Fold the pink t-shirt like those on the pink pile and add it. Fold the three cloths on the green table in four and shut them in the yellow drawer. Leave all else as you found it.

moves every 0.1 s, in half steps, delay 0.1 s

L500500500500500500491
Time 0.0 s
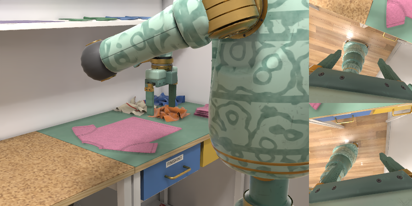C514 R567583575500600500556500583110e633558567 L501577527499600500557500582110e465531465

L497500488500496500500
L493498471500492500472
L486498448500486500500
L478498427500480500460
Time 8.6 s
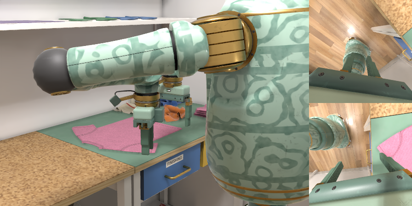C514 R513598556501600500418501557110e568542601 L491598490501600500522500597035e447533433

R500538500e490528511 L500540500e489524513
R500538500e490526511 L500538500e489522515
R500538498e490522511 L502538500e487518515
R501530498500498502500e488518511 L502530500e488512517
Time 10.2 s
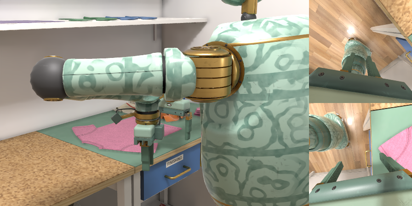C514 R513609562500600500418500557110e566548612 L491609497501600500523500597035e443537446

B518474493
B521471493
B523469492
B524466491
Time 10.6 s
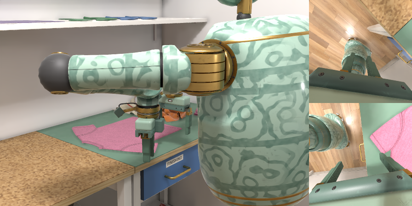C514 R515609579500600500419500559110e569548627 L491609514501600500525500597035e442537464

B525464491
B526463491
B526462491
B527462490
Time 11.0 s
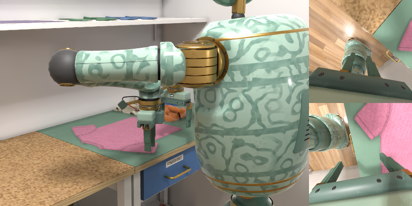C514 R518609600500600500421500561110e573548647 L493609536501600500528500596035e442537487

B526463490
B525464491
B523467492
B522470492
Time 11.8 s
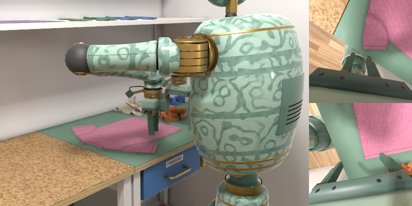C514 R525609635500600500424500565110e582549678 L496609572500600500532500595035e443537525

B508489497
B504494499
hold
hold
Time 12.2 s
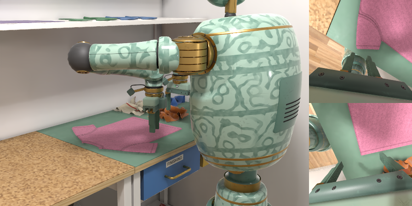C514 R526609639500600500424500565110e583549682 L497609576500600500533500594035e443537530

hold
hold
hold
hold
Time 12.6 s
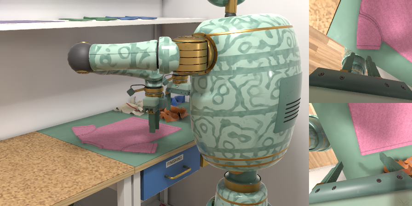C514 R525609639500600500424500565110e583549682 L496609576501600500533500594035e443537530

hold
R500508502500500500490 L500508500500498500500
R499520504500500500470 L499520502500496500500
R498530507 L499530504500494500500
R496538509500500500480 L497538505500492500500
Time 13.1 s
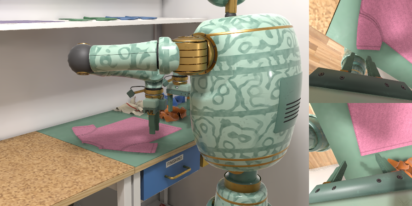C514 R525612639500600500424500566080e583551682 L496612576501600500531500595035e443540530

R496542511 L498542507500490502500
R496542511500500502480 L498542507500490502500
R496540511 L498542507500492500500
R496540511502500500490 L497540505502492500500
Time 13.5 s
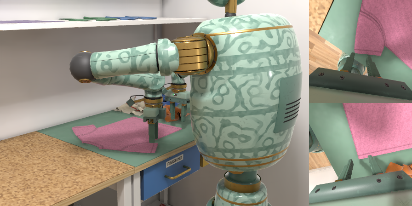C514 R524622642500600500424500566040e584557680 L495621578500600500524500597035e445547531

R496532509 L497532503502492500500
R498522507 L499524502500494500500
R500510502 L500512502
hold
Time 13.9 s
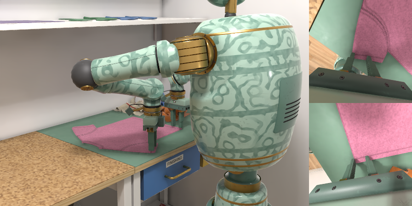C514 R523628644500600500424500566030e584560679 L495628578500600500519500598035e445551531

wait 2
R500500500
hold
R500502498 L502500500
R500504498 L502504500
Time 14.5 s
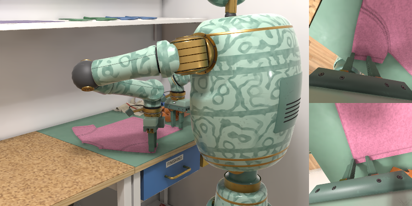C514 R523628644500600500424500566030e584560679 L495628579500600500519500598035e445551531

R502504500
R502504500 L500504500
R502504500 L500504498
R500504500 L500504498
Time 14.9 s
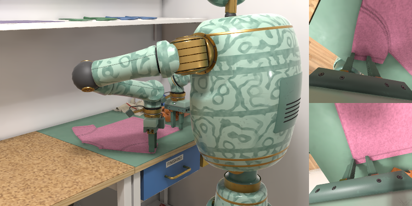C514 R523629644500600500424500566030e584560679 L495629579500600500519500598035e445551531

R500504500
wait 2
L500502500
L500504500
hold
R500504500
R500504500498500500497 L500504500500500500496
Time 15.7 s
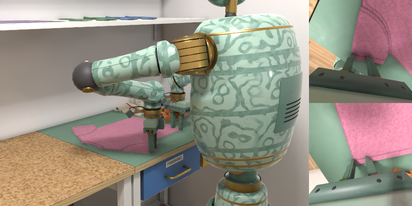C514 R523630644500600501424500565030e584561679 L495630579500600500519500598035e446551531

R500504500 L500504502
R498504500500500500496 L500504502500500502495
R499506502 L501504504
R499504502500502500496 L501504504500500500496
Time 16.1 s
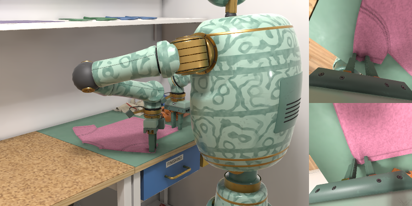C514 R523630644500600500424499565023e584561679 L495630579500600501519499598026e446552531

R497504503 L501504506
R497504503500500498496 L501504504498500500496
L501504504
R499506502500500500497 L501504504500500500495
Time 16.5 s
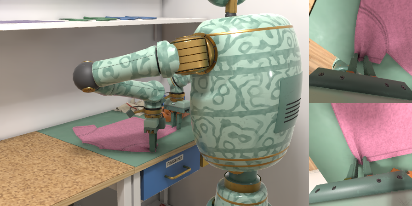C514 R522630644500600500425500566015e584561679 L495630580500600500519500598018e446552533

R499504502 L501504506
R499504504500500500497 L501504506500500500497
R497506505
R499504502500500500497 L499504504500500500497
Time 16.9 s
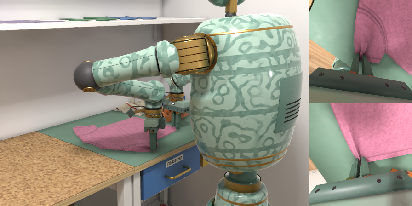C514 R522630645500600500424499566008e584561679 L496630581500600500520500598010e446552533

R499504502 L499504504
L501504504500500500495
hold
R500506502
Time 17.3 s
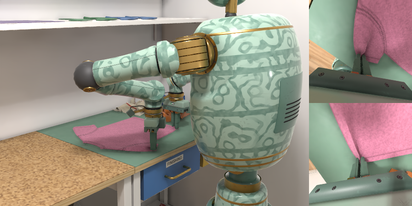C514 R522630645500600501424499565004e584561679 L496629581500600500520500598003e446552534

R500506502500500500490
hold
hold
R500504500
hold
hold
R500506502
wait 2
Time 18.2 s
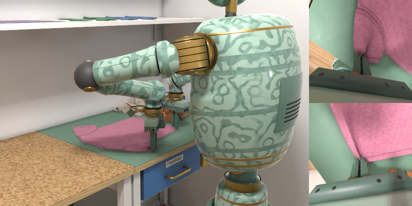C514 R521630645500600501424499565004e584561679 L496629581500600500520500598003e446552534

R500502502498502499500 L499494502500502500500
R499498502495502495500 L497484503500506500500
R499494502494500493500 L495474505500508500500
R497488503494500493500 L494464508500510500500
R495486505494500493500 L490462511500512500500
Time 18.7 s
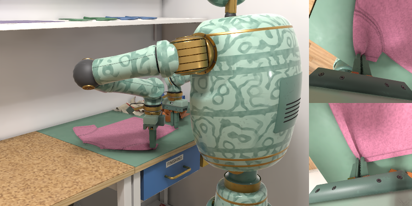C514 R521629646503600497425504566004e582559679 L495625582500600500524500597003e445548534

R495486505494500491500 L486464511500514500500
R493486506492500492500 L483464514500512500500
R493486506492500492500 L483466514500512500500
R493488506494500491500 L483468516498516500500
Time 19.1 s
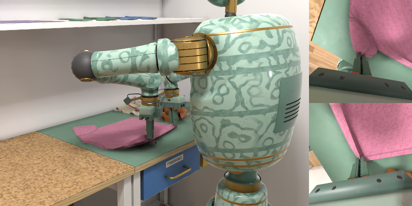C514 R520626647509599492425512565004e579557679 L492617585500600500533500594003e444542534

R493490506494500491500 L480470519498518499500
R493490506492500492500 L478472520499518496500
R491490506492500494500 L478474520499516496500
R491490506494500493500 L478476520500516498500
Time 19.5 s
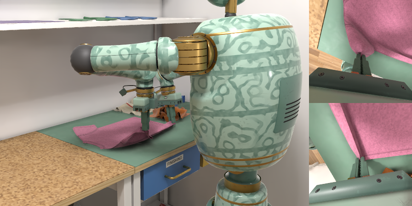C514 R518623648515598486426520564004e576556678 L487611589502600499545500589003e444538534

R494492508494500493500 L476478522498516499500
R493492506494500493500 L475478523498516499500
R492492508494500493500 L475480524500516498500
R491494506494500491500 L473484525500516498500
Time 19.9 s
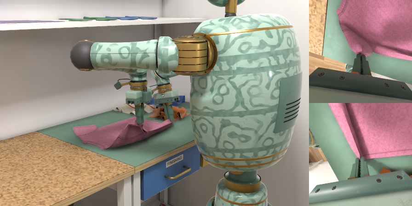C514 R516622650520596482428527563004e573555678 L482606594503600497555501583003e444535535

R493496506492500492500 L471486525499518496500
R493498506492500494500 L471492523497518497500
R493498506494500493500 L471498525498518499500
R493498506494500491500 L471502525498518499500
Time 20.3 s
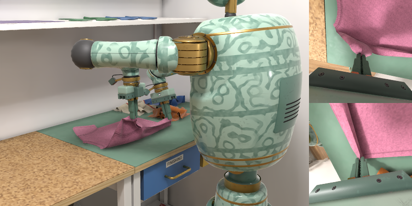C514 R514621652526594477429534562004e569554676 L475604600505600495566501575003e445535538

R494500508494500491500 L471504525497516497500
R493502506494500493500 L473506525497516497500
R493502506495500495500 L473508525498516499500
R495500505494500493500 L473510523498516499500
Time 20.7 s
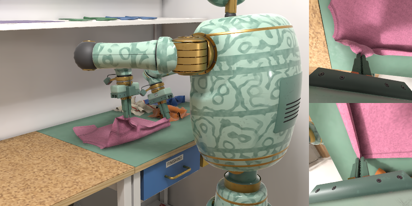C514 R512621653531591473431541560004e565555674 L469605605507599491575501566003e447538542

R495500505494500493500 L473512523497516497500
R495502503494500493500 L473514523497516497500
R495504505494500493500 L473516523496518499500
R497504503494500493500 L475518523496518499500
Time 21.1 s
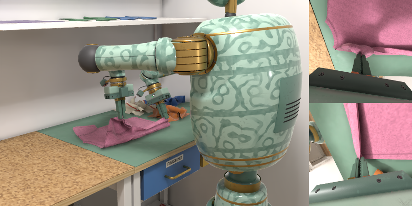C514 R511622654535588469434547558004e561555672 L463608611508599488582500557003e449541548

R499504502494500493500 L476520522497516497500
R498504500494500493500 L478524520497514497500
R498506500497500495500 L479530515498514499500
R499510502497500497500 L483530514498512500500
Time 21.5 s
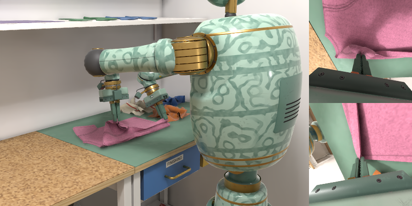C514 R510623655540585465436553556004e557556669 L457613615509598483588500547003e453546554

R500510502497500497500 L487532513496510499500
R500510500497500495500 L489534513496510499500
R500510500497500495500 L490536509498510499500
R500508500497500497500 L491528506500510500500
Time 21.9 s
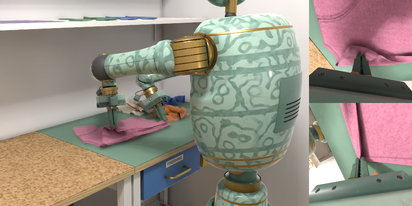C514 R510625655542583463438556554004e554558666 L454620618509597479592500539003e458551560

R501506498 L495520503500506500500
L499510502
L500504500500502500500
R500500500
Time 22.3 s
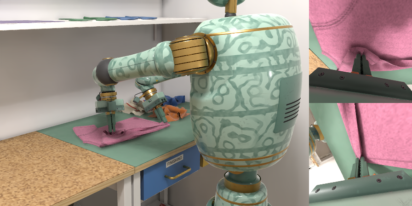C514 R510626655543582462438557554004e554559666 L453624619509597479593500536003e459553561

L501498498
hold
hold
R500498500498500499500 L499500496498500500500
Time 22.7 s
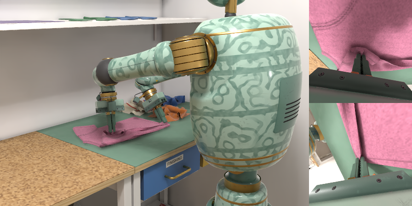C514 R510627655543582462438557554004e554559665 L453624619508597479594500535003e459553561

L498502492498500499500
R499496502500500498500 L497506488498500499500
R497494503500500498500 L497508486498500499500
R497494503498500499500 L498508484496500499500
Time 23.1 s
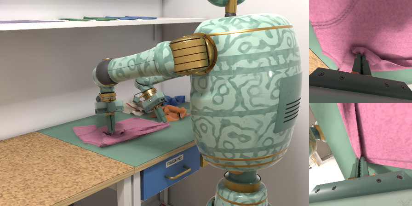C514 R509626656544581461439559553004e552558664 L453625617509597477593500536003e459553560

R499496502498500499500 L498506484
R499496502500500498500 L497506486498500499500
R498496500500500498500 L498504490
hold
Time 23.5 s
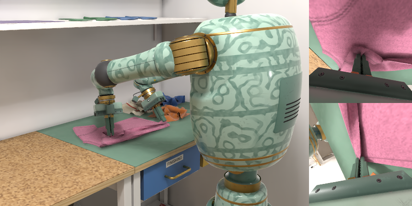C514 R509625657545580460440560553004e551558663 L452627614510596475593500536003e458554559

hold
hold
L503492495500498500500
L506482492502494501500
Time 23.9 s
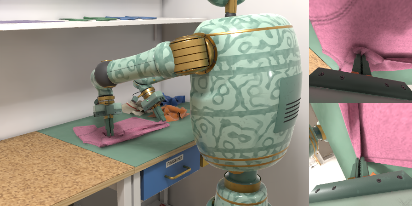C514 R509625657545580460440560553004e551558663 L452627614510596475593499536003e458554558

L512470491505492503500
L518462488507490504500
L519460485507488504500
L521462483507488504500
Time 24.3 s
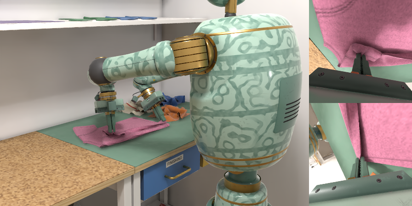C514 R509625657545580460440560553004e550558663 L455620612509598480591501543003e452549551

L524464482507488504500
L524464480507486504500
L526468479507484504500
L527470477507482504500
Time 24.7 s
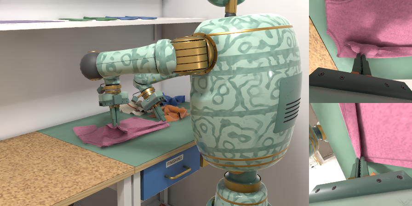C514 R509625657545580460440560553004e551558663 L460613608507599487586501552003e448543543

L527472477507482504500
L527474477507482504500
L529476477507482504500
L531478474507482504500
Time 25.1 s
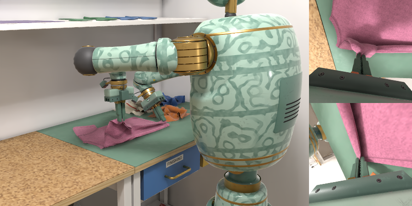C514 R509625657545580460440560553004e551558663 L466607603504600494578501563003e445539537

L533482474508480506500
L533490474508478506500
L535498473503480503500
L534506471500480500500
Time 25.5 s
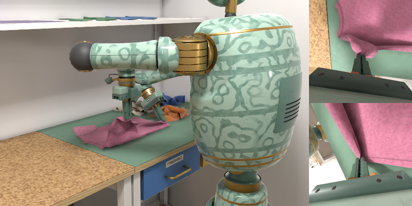C514 R509625657545580460440560553004e551558663 L473604597500600500567500574003e444536532

L534514471500480498500
L533520474500482500500
L531526474500482500500
L528526479500484500500
